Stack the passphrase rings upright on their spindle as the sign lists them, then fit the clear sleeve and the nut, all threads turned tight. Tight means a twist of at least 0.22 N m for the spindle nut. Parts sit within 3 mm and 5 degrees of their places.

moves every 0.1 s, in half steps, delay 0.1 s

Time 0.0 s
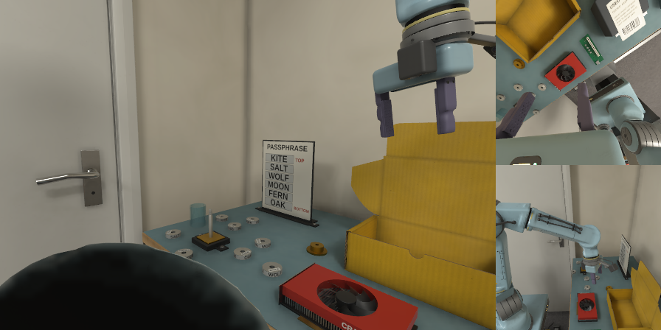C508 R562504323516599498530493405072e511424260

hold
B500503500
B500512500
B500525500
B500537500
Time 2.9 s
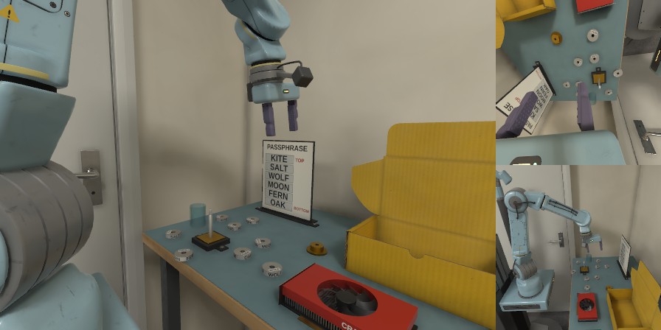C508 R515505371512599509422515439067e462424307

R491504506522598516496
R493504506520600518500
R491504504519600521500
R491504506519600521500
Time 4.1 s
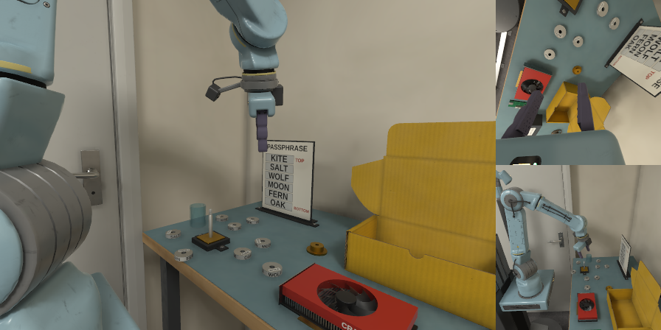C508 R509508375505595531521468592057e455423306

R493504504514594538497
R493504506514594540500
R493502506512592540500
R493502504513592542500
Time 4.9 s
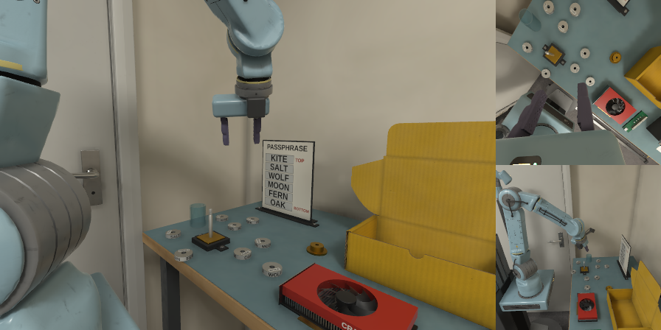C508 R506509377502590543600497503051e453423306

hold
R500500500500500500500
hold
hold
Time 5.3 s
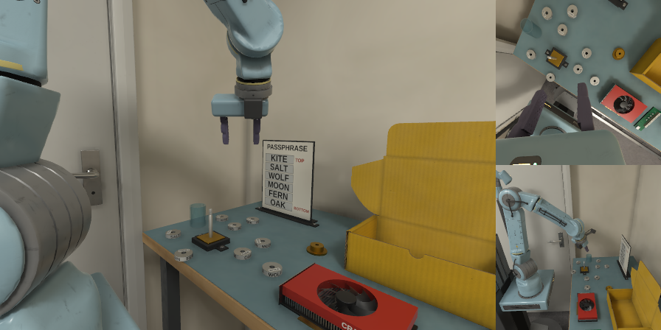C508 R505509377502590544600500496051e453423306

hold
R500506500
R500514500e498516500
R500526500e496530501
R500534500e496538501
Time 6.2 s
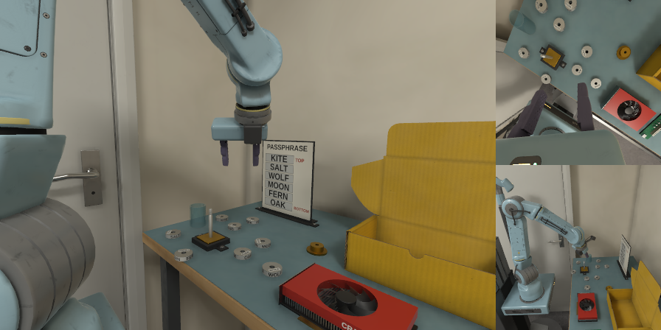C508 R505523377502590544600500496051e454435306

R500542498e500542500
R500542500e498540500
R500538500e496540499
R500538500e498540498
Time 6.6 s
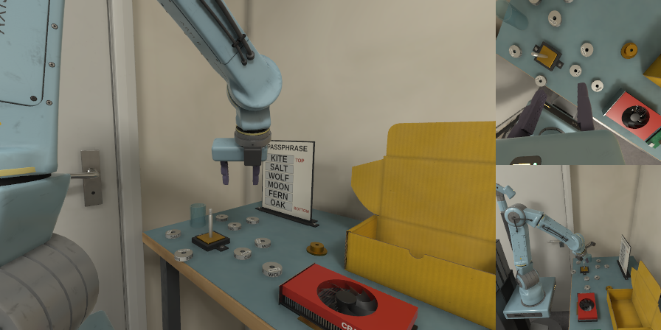C508 R506532377502590544600500496051e454444306

R498540500e500540500
R500540500e500540500
R502540500e500540500
R500540500e500540500
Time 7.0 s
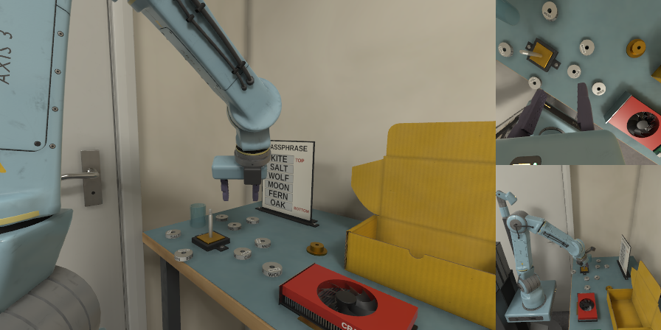C508 R505540377502590544600500496051e454451306

R500538500e498540500
R500540500e498540500
R500542500e500540500
R500542500e500540500
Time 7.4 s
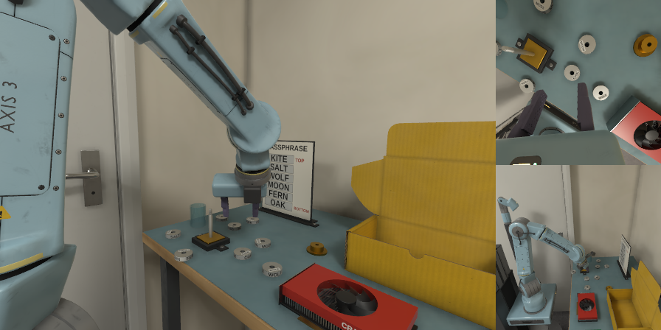C508 R505550377502590544600500496051e454462306

R500536500e498540498
R500538500e498540498
R498540500e498542498
R500532500e494540499
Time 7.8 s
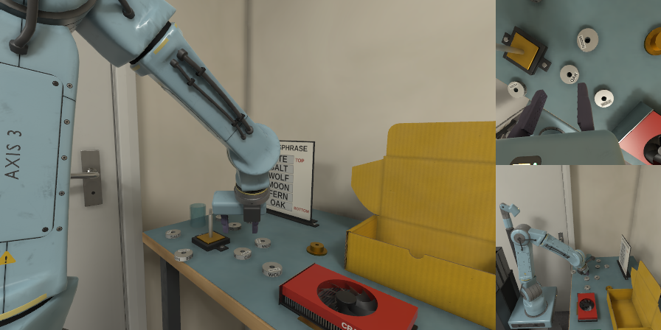C508 R505558377502590544600500496051e454469306

R500520500e492532500
R502510500e496516499
R500504500
hold
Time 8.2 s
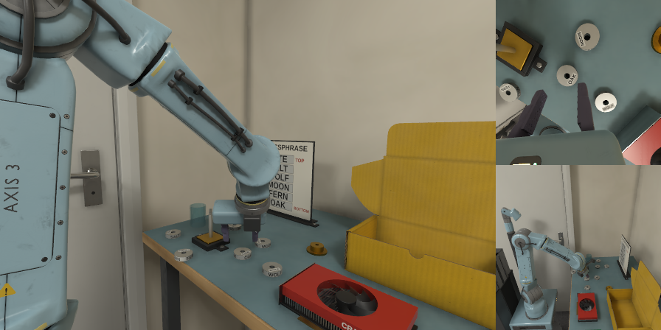C508 R506562377502590544600500496051e452476306

hold
hold
R499518506
R501536514
R501540516500502500500
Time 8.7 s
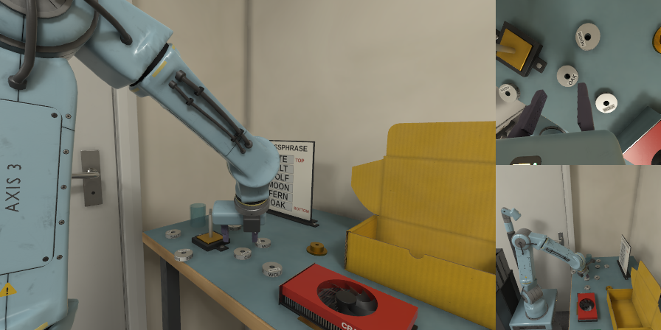C508 R505564378502590544600500496051e456476306

R501534514
R500526512
R502520508500500500460
R499510504500500500460
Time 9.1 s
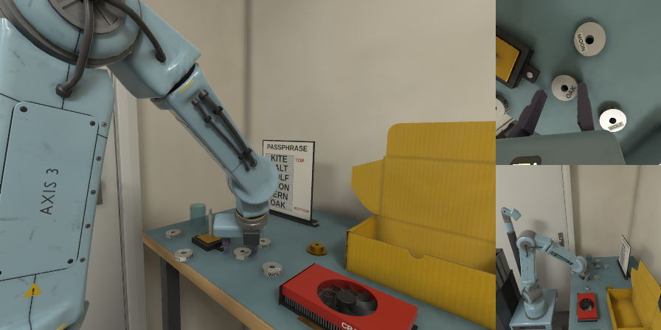C508 R506571381502590544600500495051e462477307

R498504502500500500460
R498500500500500500460
hold
R500500500
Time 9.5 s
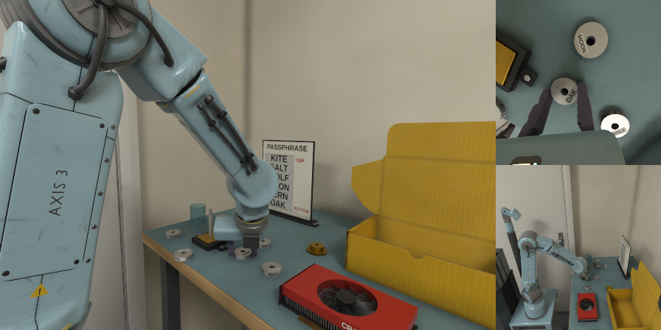C508 R505572381502590543600500495039e464477308

hold
hold
hold
R496480501
R491460504
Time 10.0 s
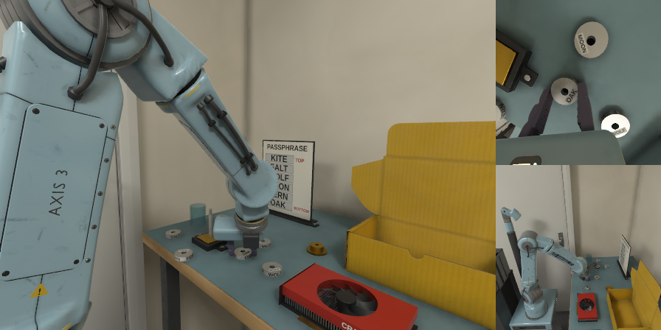C508 R505572381502590543600500496039e464477308

R472444512
R453438520500498500500
R440430525
R436432527
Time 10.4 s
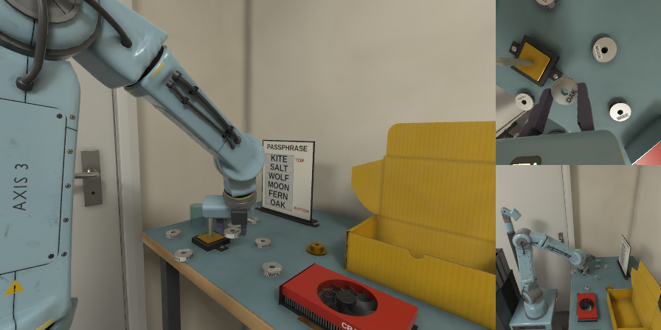C508 R496557385502590543600500496039e448475306

R436436527
R440444527502498502500
R450464523
R466486515500498500500
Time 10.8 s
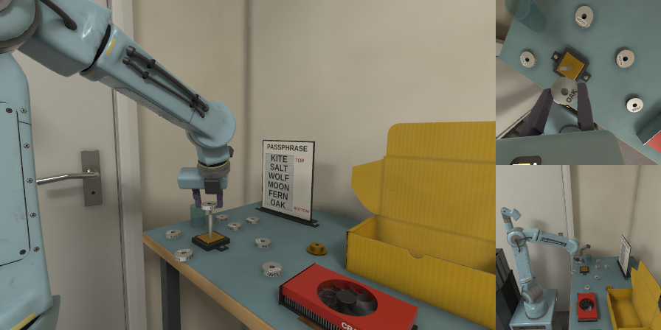C508 R483545391502590544600500497039e438476304

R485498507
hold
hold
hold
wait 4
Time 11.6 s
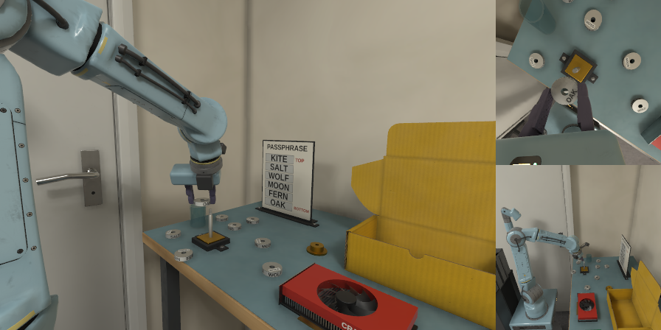C508 R481545392501590544600500497039e437476304

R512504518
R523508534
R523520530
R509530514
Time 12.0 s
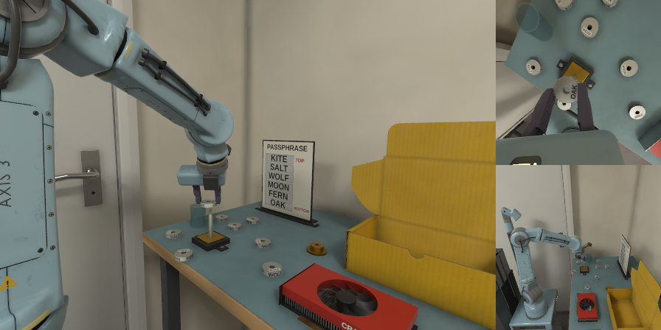C508 R485547397501590544600500497000e446475306

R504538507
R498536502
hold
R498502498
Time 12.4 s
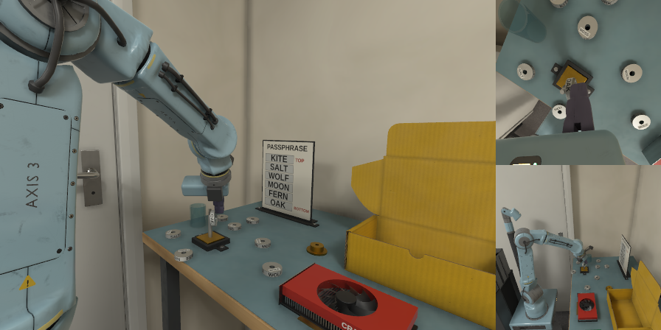C508 R486553398501590544600500497000e451476308

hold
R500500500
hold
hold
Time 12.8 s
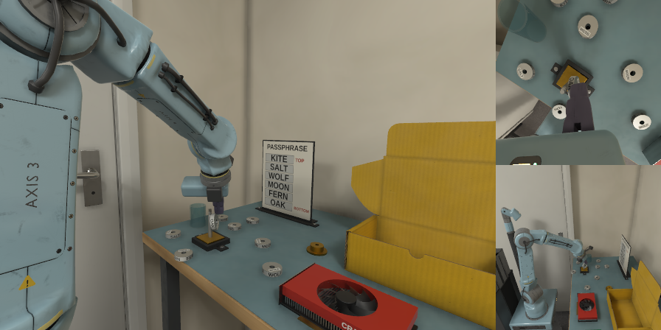C508 R486553398501590544600500498000e451476308

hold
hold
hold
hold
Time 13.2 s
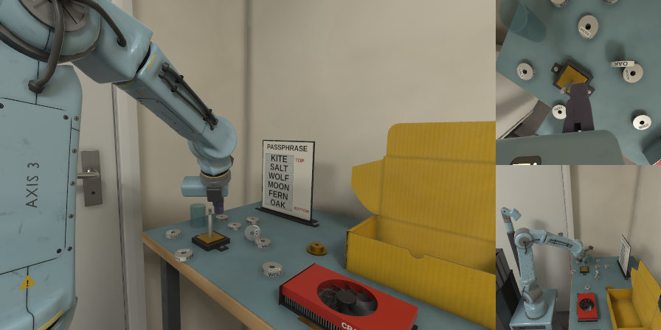C508 R486553398501590544600500498000e451476308

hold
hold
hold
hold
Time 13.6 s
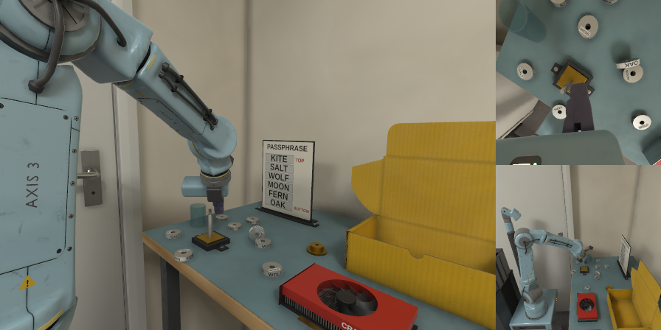C508 R486553398501590544600500498000e451476308

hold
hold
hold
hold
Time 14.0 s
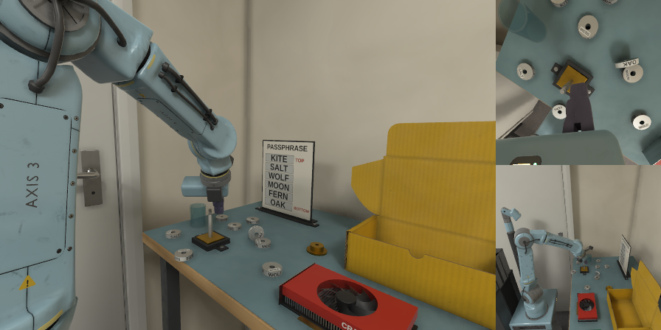C508 R486553398501590544600500498000e451476308

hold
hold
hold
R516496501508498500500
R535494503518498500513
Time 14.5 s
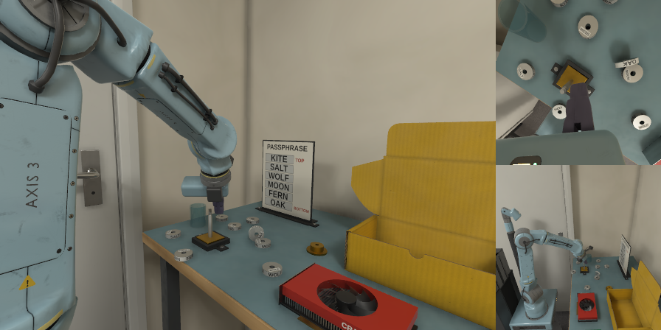C508 R486553398501589545600500498000e451476307

R551498502527498501500
R560506502533496499530
R561514500533494499500
R557516500531496500500
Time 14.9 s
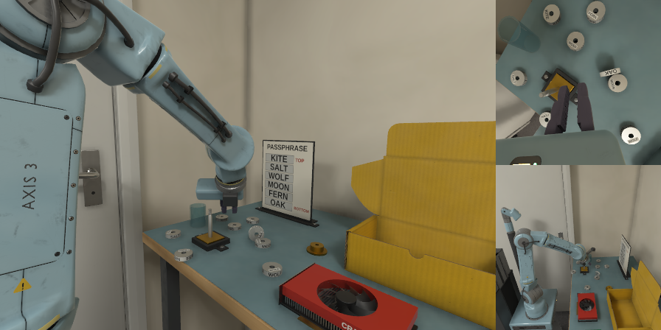C508 R496553398500580560600500500020e454476307

R559520500531496502516e570508492
R559520498533496499500e589514484
R556516497531496500518
R544512497524496499500
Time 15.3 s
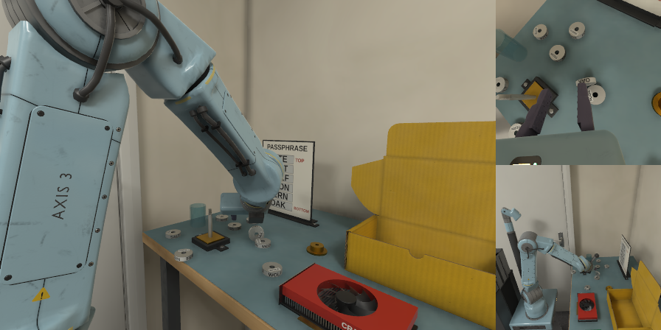C508 R508557398497564577600501503046e469478305

R529510500516498499500
R514504499
R502500502502500500500
hold
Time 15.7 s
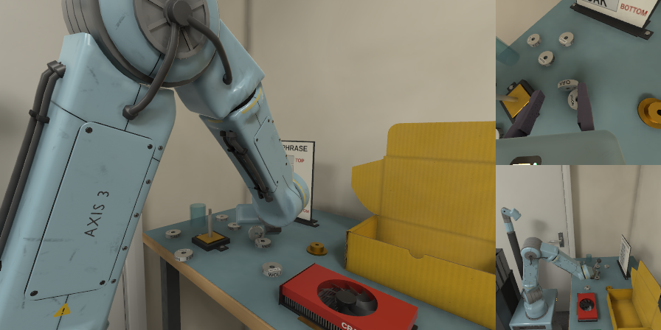C508 R515559397496553585600500505054e480480303

hold
hold
hold
R498500500
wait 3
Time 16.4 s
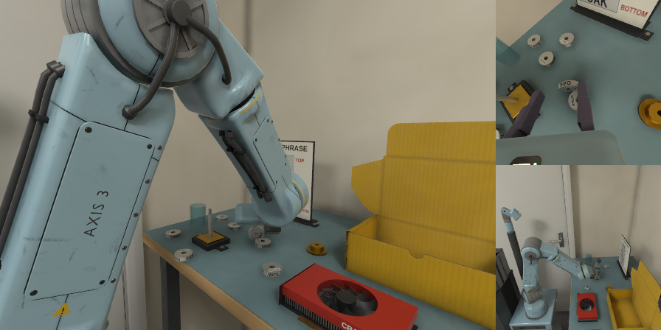C508 R515559398496553585600500505054e480480303

R498516509500498500500
R497530517
R500536518
R497534513
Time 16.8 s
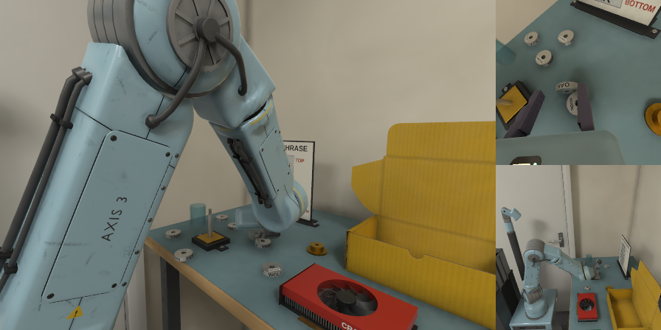C508 R514564401495553585600500506054e487483304

R498528509
R497520505500498500460
R498510500500500500460
R498504500500500500460
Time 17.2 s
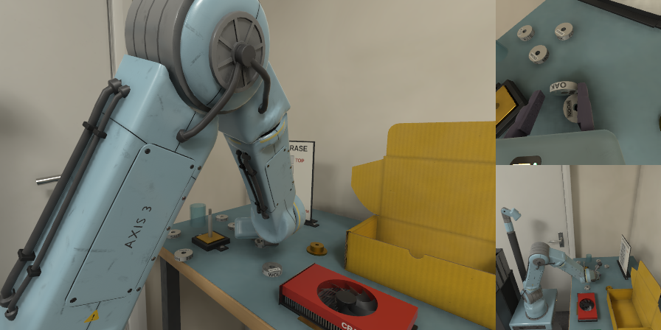C508 R514569402495553585600500506054e491485305

hold
hold
R500498500500500500460
R500500500500500500463
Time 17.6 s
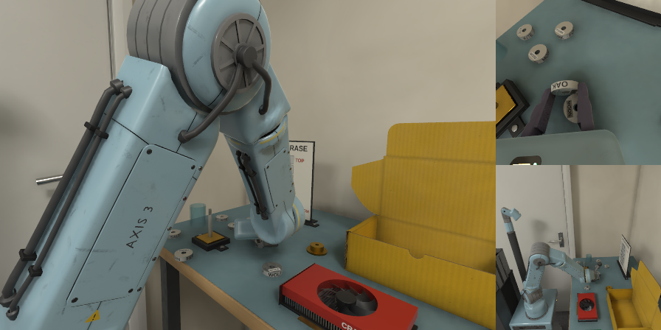C508 R514569402495553585600500506036e491485305

hold
hold
hold
R500486500496500499500
